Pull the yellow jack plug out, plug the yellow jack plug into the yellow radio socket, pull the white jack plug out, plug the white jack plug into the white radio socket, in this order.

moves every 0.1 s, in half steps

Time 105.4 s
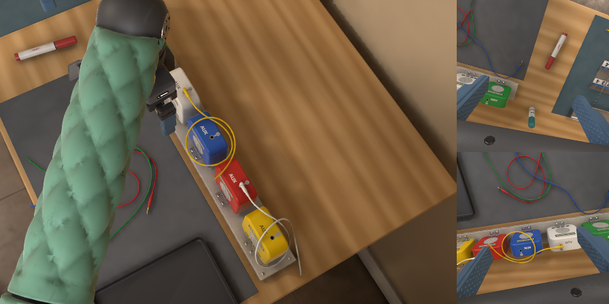C568 R477690344500600500443500582110e439651223 L427679392500600500444500583110e311650437

R496496500500500500460 L496498500
R498498504500504500460
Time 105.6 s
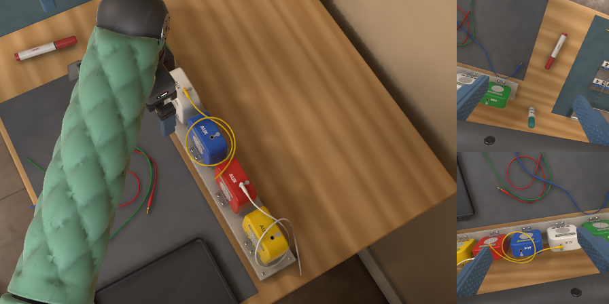C568 R477690344500600500444500583110e439651223 L427679392500600500444500583110e311650438

R500500506500510498460
R503504514500518496500
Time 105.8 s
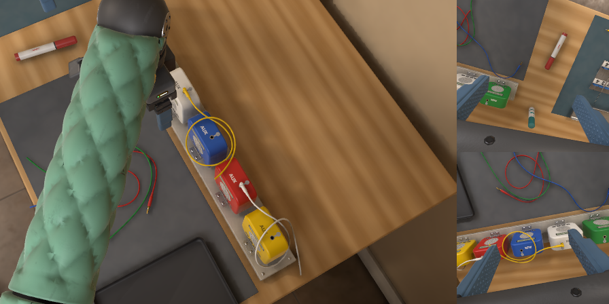C568 R477691345501600500448500585078e439651224 L427679392500600500444500583110e311650437

R507508524500526494467
R510514532500532494500
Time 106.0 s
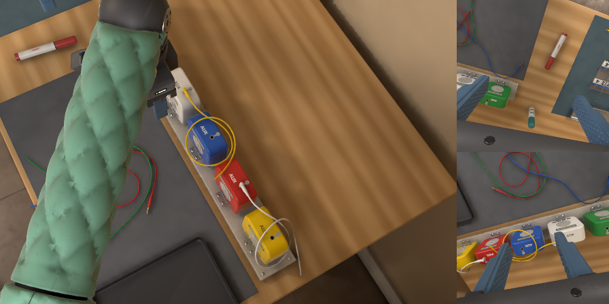C568 R479692348503600500457502590056e439651226 L427679392500600500444500583110e311650437

R512516533500538494500
R512516531500538492500
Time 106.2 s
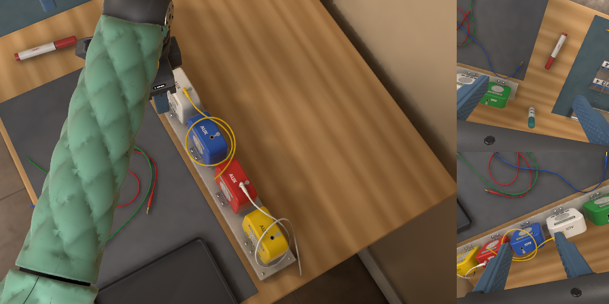C568 R480694351505600499471502596056e439652230 L427679393500600500444500583110e311650437

R511514529502538492500e498506548 L496496500
R509514528502538492500
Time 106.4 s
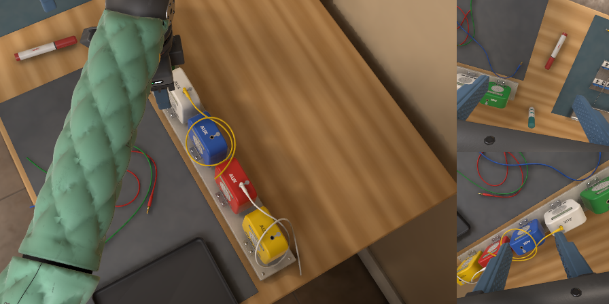C568 R482696354507600499484503599056e439652233 L427679393500600500444500583110e311650437

R511512525500538492500
R509514528500540494500
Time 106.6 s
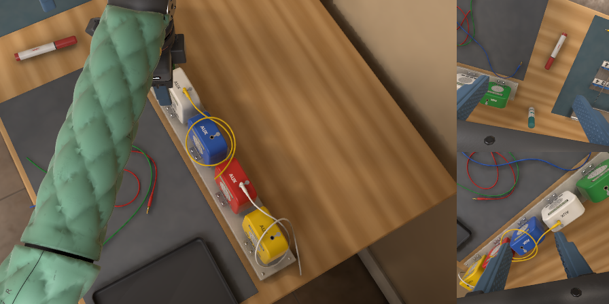C568 R483698357509600497498503600056e439652236 L427679392500600500444500583110e311650437

R509514528500540494500
R507514524502538492500
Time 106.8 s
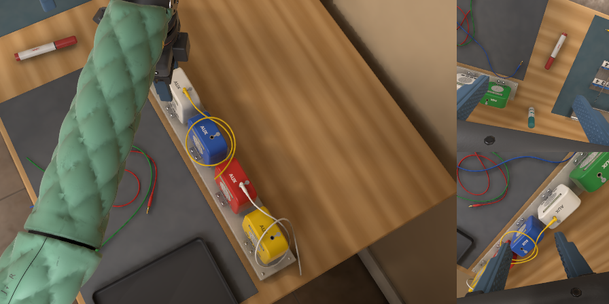C568 R484700360511599496513503599056e438653240 L427679393500600500444500583110e311650437

R507514524502538492500e494508550
R507514520500538492500
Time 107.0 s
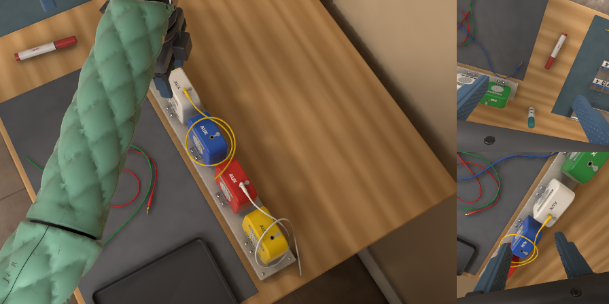C568 R485702362513599494527502596056e438653243 L427679393500600500443500583110e311650437

R507512520500538492500
R505512518500538494500
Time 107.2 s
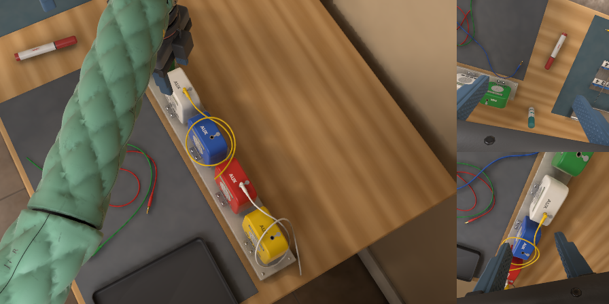C568 R486703364514599492540501592056e437653247 L427679393500600500444500583110e311650437

R507514516500540494500
R505514516498538494500
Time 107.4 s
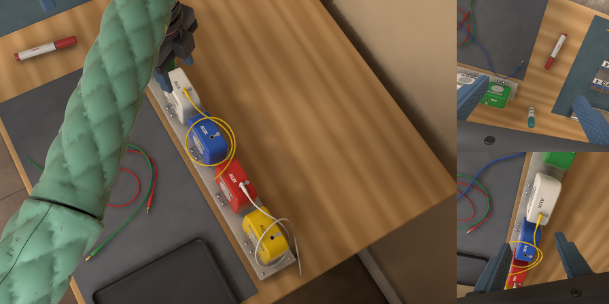C568 R487705366515598490553501585056e437654250 L427679393500600500444500583110e311650437

R503514514498538494500
R503514512496538494500e489512563
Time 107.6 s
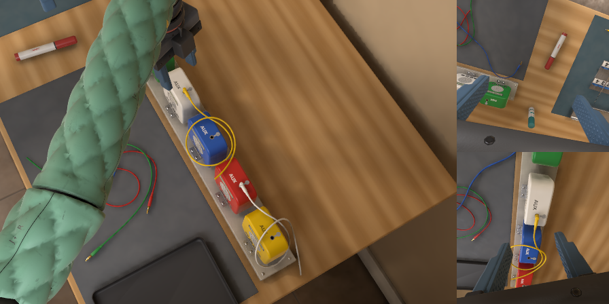C568 R488707367515598487565501576056e436655254 L427679393500600500444500583110e311650437

R502512510496538494500e487508559
R500510510496536494500
